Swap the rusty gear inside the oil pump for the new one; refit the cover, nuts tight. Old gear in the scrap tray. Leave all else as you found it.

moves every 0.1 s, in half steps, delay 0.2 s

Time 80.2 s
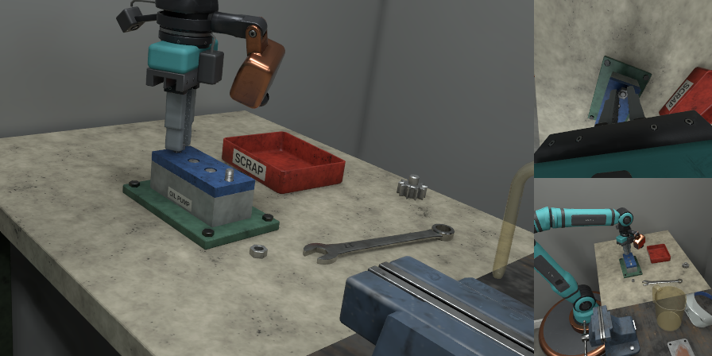C520 R479568451500600500518501598016

R499498498500358500500
R499498498500358500500
R499498498500360500500
R499498498500360500500
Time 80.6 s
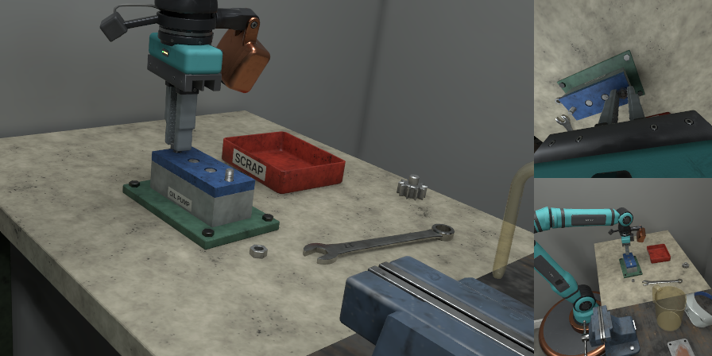C520 R479568451500600500440500580016

R499498498500358500500
R499498498500358500500
R499498498500358500500
R499498498500360500500
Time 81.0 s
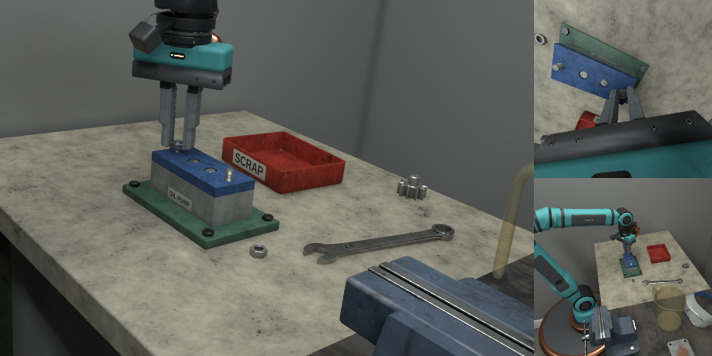C520 R479568451500600500400500500016

R499498498500358500500
R499498498500358500500
R499498498500358500500
R499498498500360500500
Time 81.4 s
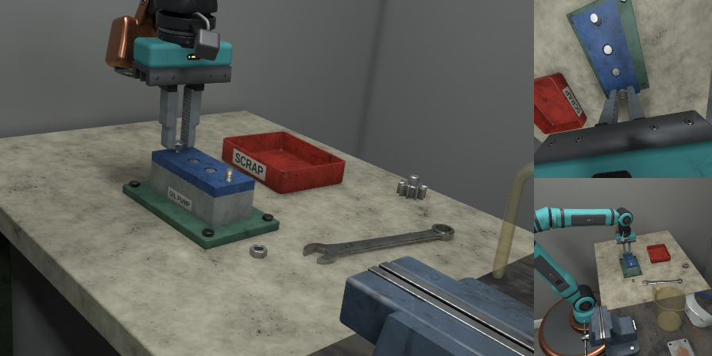C520 R479567451500600500425500434016

R499498498500360500500
R499498498499358498500
R499498498499364498500
R499498498499388498500
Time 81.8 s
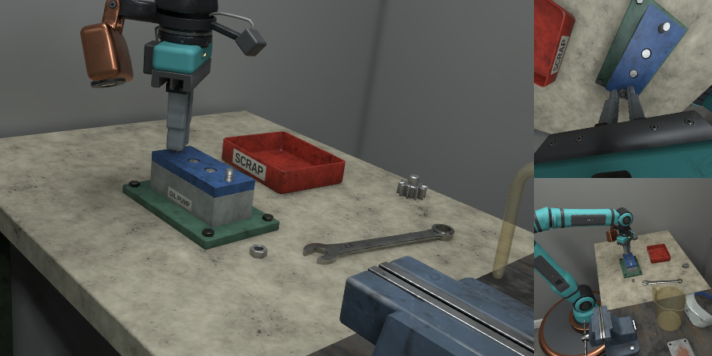C520 R479567451500600500497500400016

R499498498500420500500
R499498498500454500500
hold
hold
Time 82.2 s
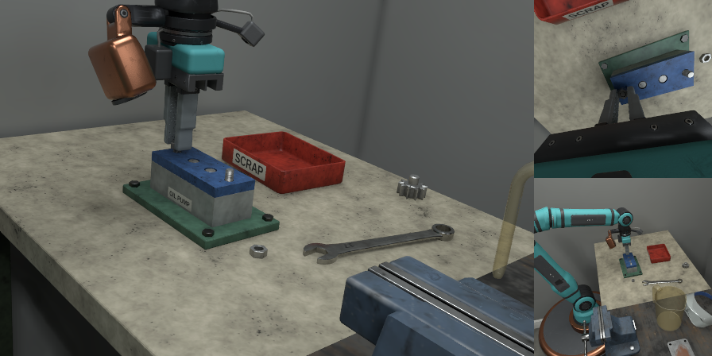C520 R479567451499600500564501423016

hold
hold
R499498498499516498511
R499498498499538498500
R499498498500576500500
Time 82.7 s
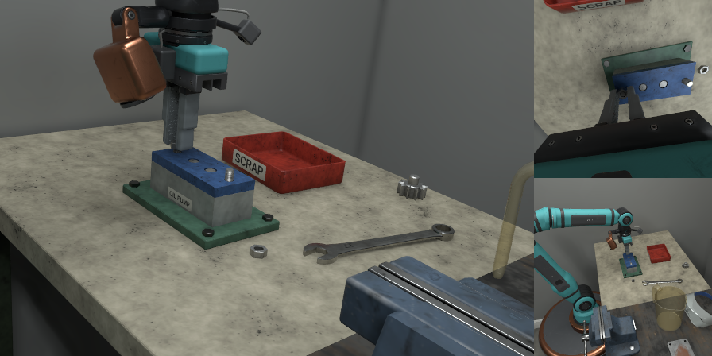C520 R479567451499600500568501427016

R498498499500608500500
R498498499500630500500
R498498501500638500500
R500498500500642500500
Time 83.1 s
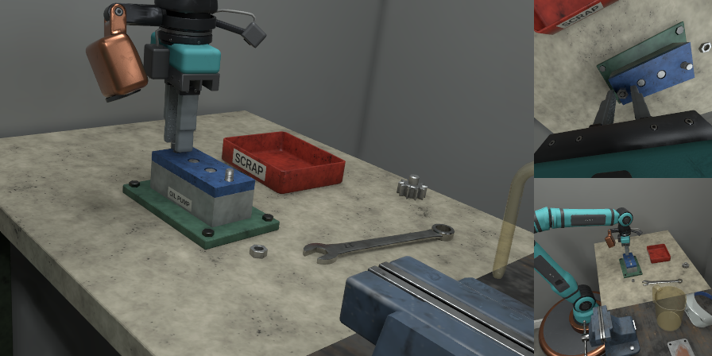C520 R479567451500600500539500408027

R500498500500642500500
R499498498500642500500
R498498499502642499500
R498498499502642499500
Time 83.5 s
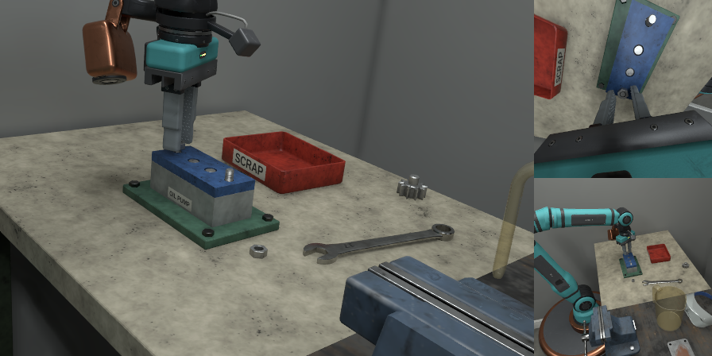C520 R479567451500600500460500408027

R498498499502642499500
R499500498500640500500
R499500498500640500500
R500498500500640500500
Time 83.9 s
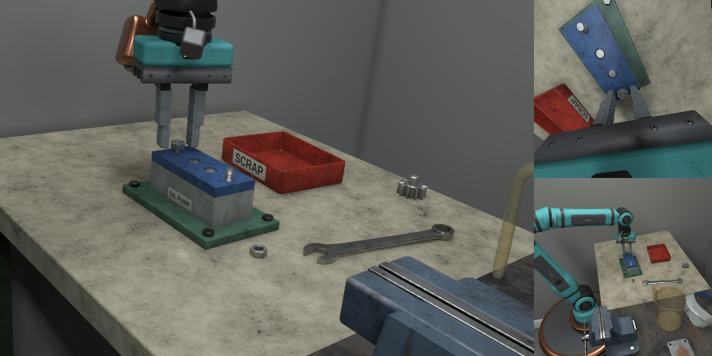C520 R479567451500600500405500468027

R498498501500642500500
R498498501500642500500
R498498499500642500500
R499498498499640498500
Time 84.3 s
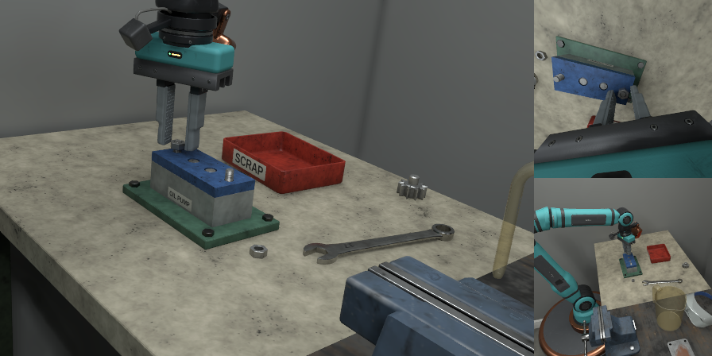C520 R479567451500600500412500547027

R499498498499640498500
R499498498499640498500
R498498499500642500500
R498498499500642500500
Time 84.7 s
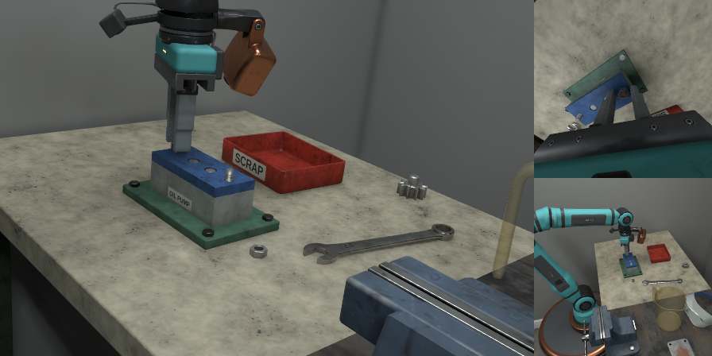C520 R479567451500600500474500597027

R498498501500642500500
R500498500500642500500
R500498500500636500500
R499498498500612500500
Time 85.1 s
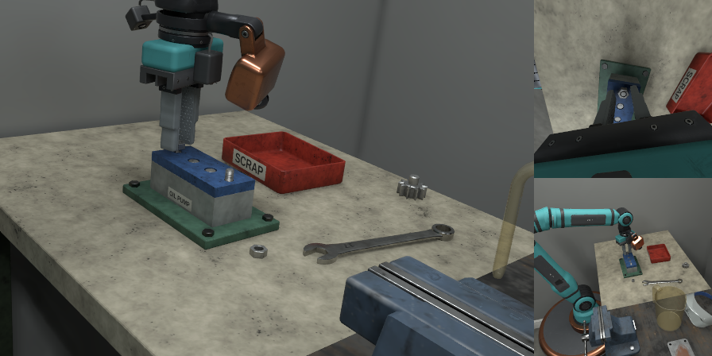C520 R479567451500600500554500584027

R498498499500580500500
R498500499498544501500
R498500501498520501500
hold
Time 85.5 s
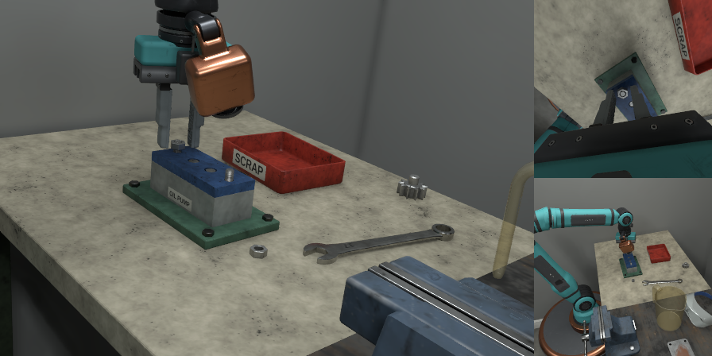C520 R479567451500600500595500531027

hold
R499498498
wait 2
R498498499502484499473
R498498499502462499500
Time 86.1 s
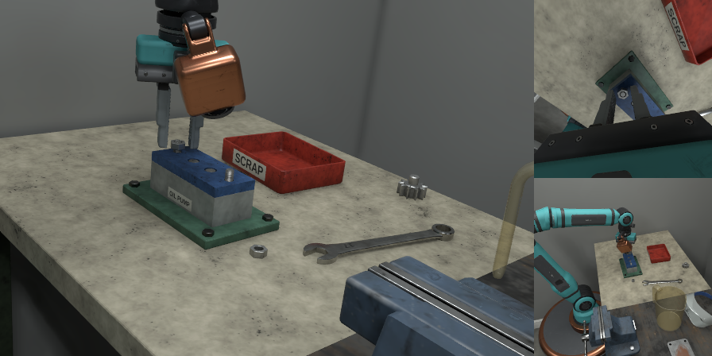C520 R479567451500600500597500522027

R498498499500424500500
R498498499500392500500
R498498499500370500500
R498498499500362500500
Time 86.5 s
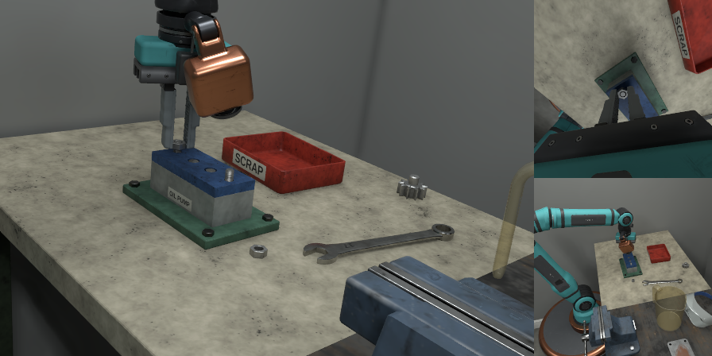C520 R479567451500600500592500540016

R498498499500360500500
R498498499500358500500
R498498499500358500500
R498498499500358500500
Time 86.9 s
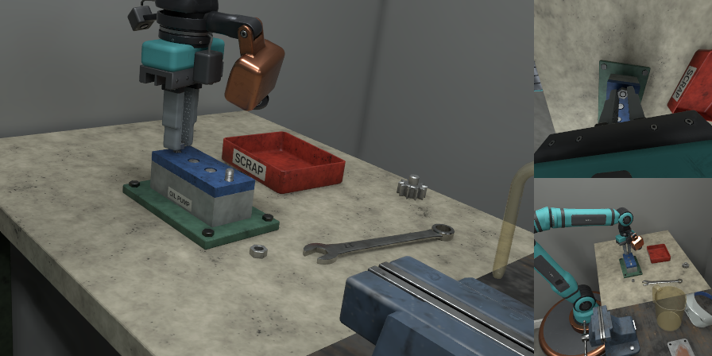C520 R479567451500600500538500592016

R498498499500358500500
R498498499500358500500
R498498499501358502500
R498498499501360502500
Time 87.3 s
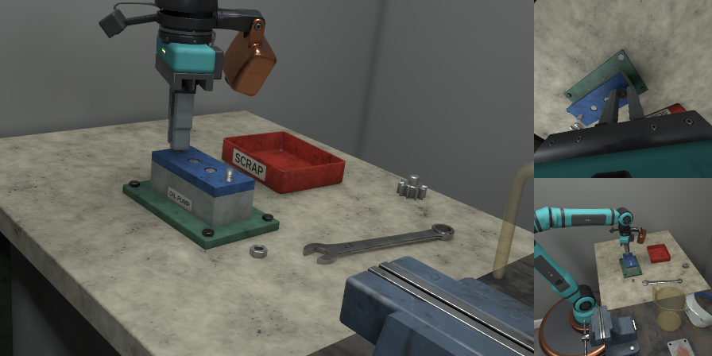C520 R479567451500600500449501586016

R497498497501360502500
R497498497500360500500
R499498496500358500500
R499498496500360500500
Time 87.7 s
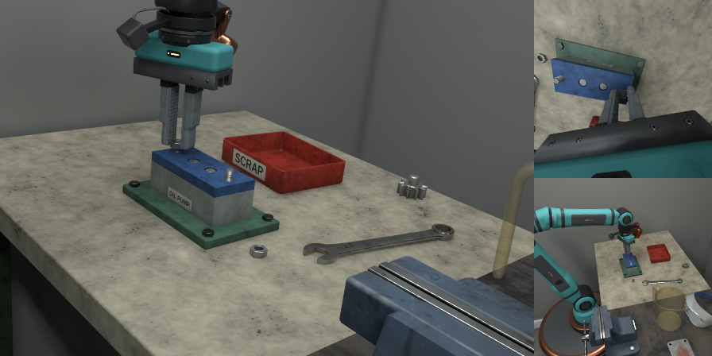C520 R479567451500600500402500521016

R499498498500360500500
R499498498498360501500
R499496498498358501500
R499496498498358501500
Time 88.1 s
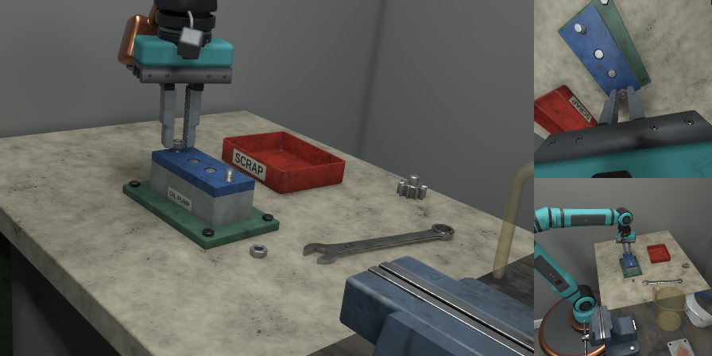C520 R479567451500600500418500443016

R499494498500360500500
R499492498500364500500
R499492498500388500500
R499494498500418500500
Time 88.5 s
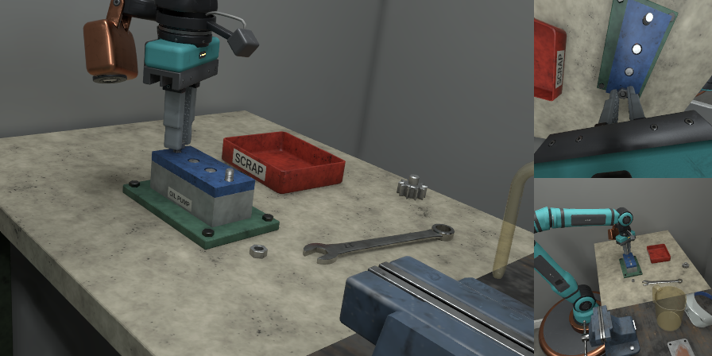C520 R479567451500600500476500403016

R499496498500456500500
R498496499499480498500
hold
hold
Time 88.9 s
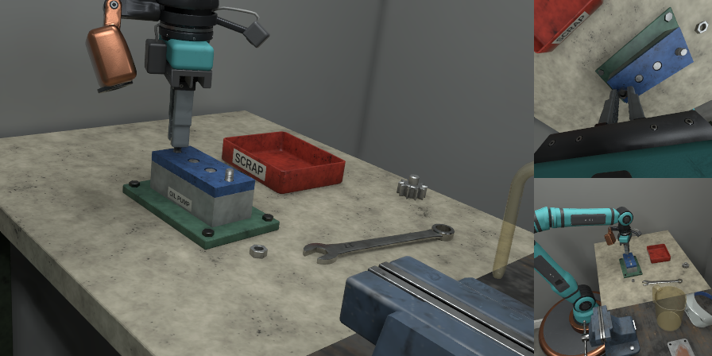C520 R479566451499600500530500405016

hold
hold
R498486501500504500500
R495474505500512500500
R478472525500528500500
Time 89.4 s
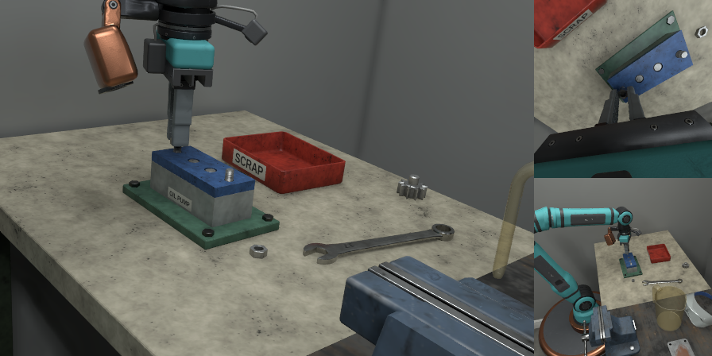C520 R479566451500600500532500405016

R459486547500544500500
R443522564501554502500
R440556567501558502500
R451590553501560502500
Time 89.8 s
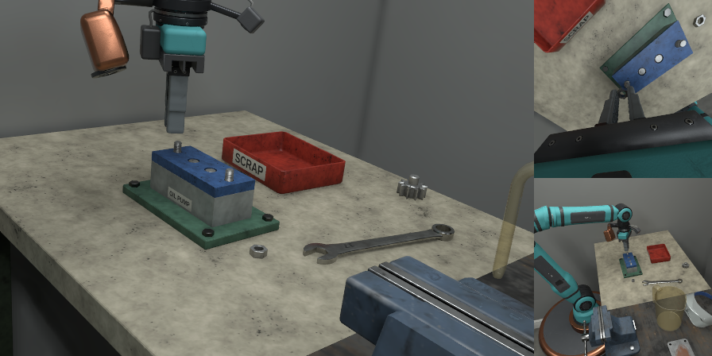C520 R475563456501600499515499401016

R468604534502558501500
R483590515502544501500
R493564504502528501500
R496536499
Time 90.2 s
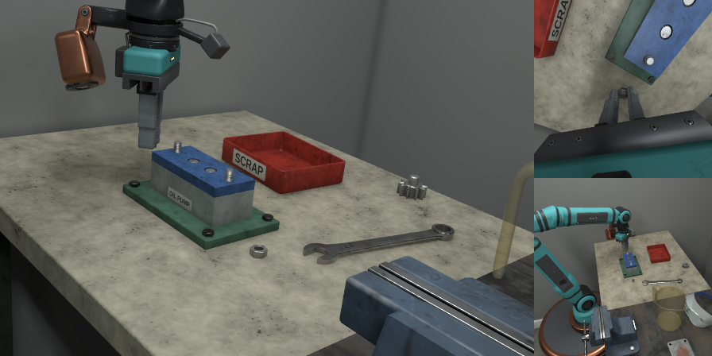C520 R468575464500600499485499401016

R499518498
R499510498
hold
hold
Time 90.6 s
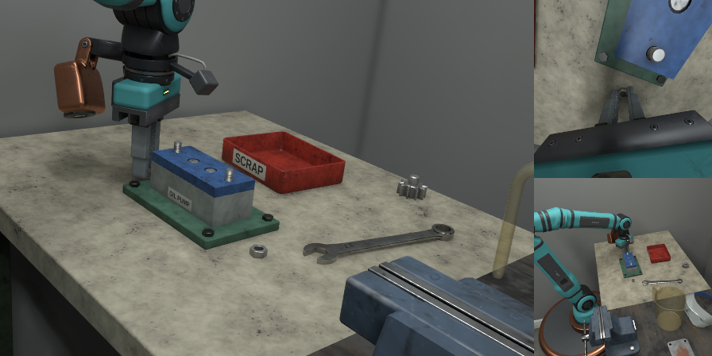C520 R467583465499600500473500404016

R498500499499500498514
hold
hold
hold
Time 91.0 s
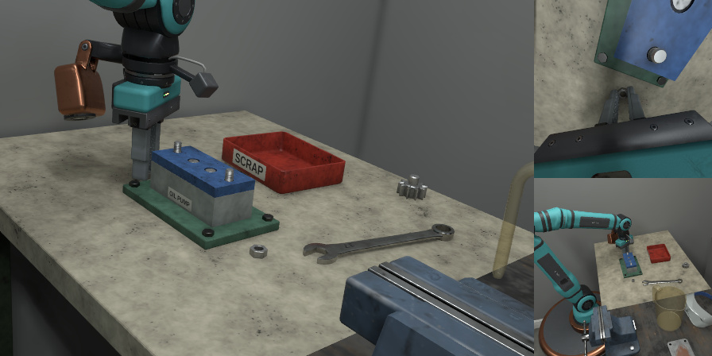C520 R467584465500600500473500404016

hold
hold
R500494500
R500482500500502500500
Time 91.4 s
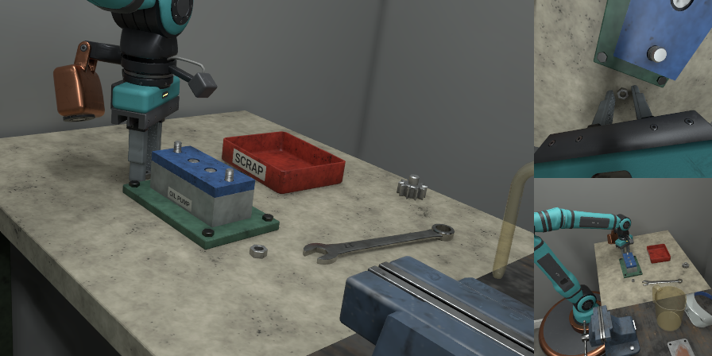C520 R467584465500600500473500404030

R501464498500508500500
R504432493500520500500
R512404482500534500500
R531392462500542500500
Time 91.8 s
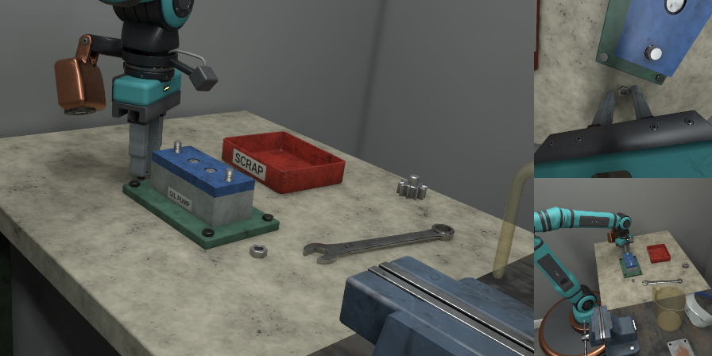C520 R467581465500600500471500404030

R549402438500546500540
R570436416500546500540
R582468400500544500538
R579506405500544500500
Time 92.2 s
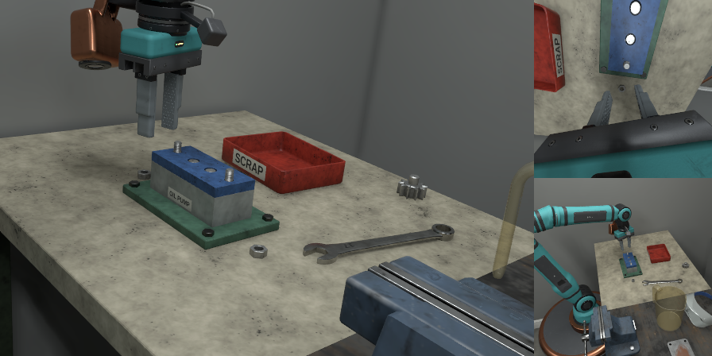C520 R475563456500600500447500415062

R568530417499544498500
R545544446498536499500
R524548468498524499500
R509540489498512499500
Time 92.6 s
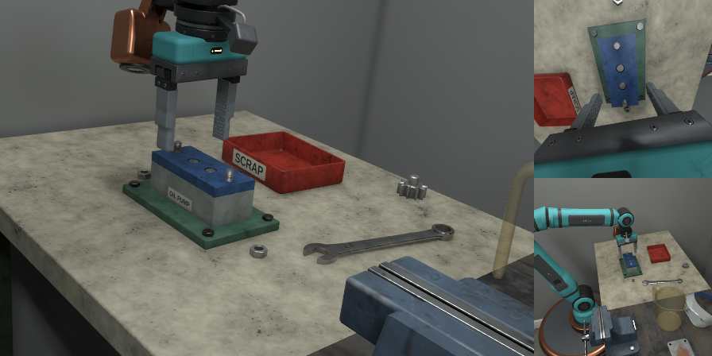C520 R486565444499600501429500429078

R501528496
hold
hold
hold
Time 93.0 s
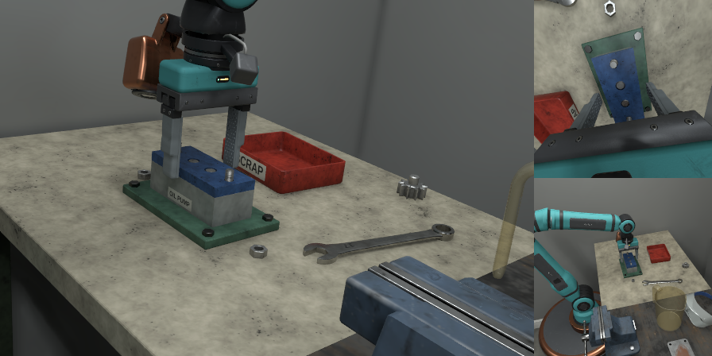C520 R488571441500600500424499435078

R500500500500500500460
R500500500500500500460
R500500500500500500460
R498498499500500500490
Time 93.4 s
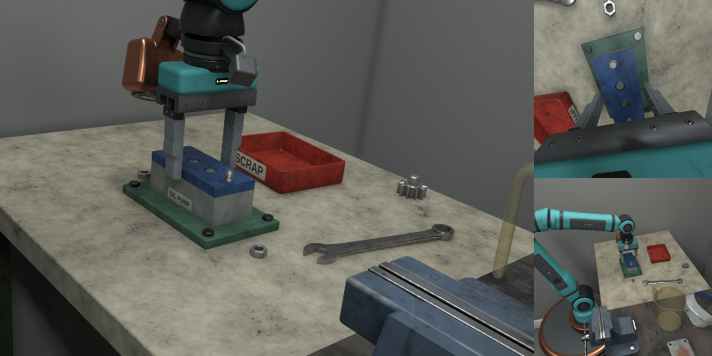C520 R488572441500600500424500435057

R498498499500500500490
R498486499500500500490
R499472498
R499448496
R499434490
R499438467
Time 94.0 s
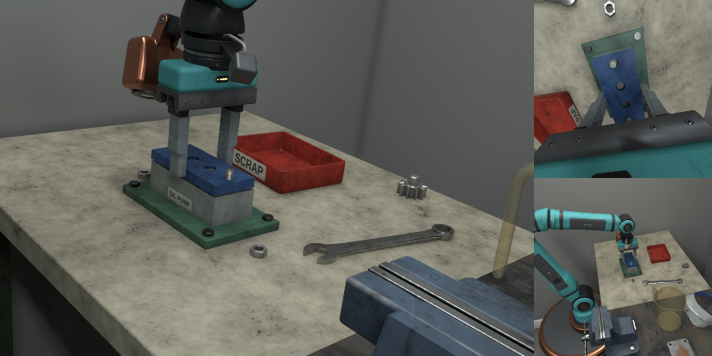C520 R488570441500600500424499435058

R497458438
R498484405
R498506380
R499526369
